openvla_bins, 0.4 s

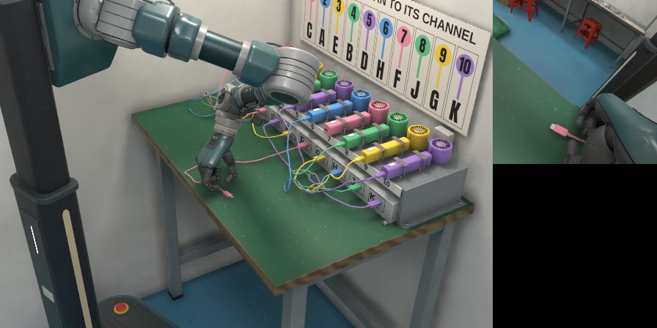R -61 59 1505, 18 88 45, -73 42 -54, 11, tips 18 28 107, 17 66 108, 6 43 74, -10 40 66, -21 39 59. Base. Camera 892, 0 -83 -55

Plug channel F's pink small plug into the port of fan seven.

129 140 136 128 126 127 30 128 128 128 128 128 128 128 128 128 128 128 128 128 128 128 128 128 128
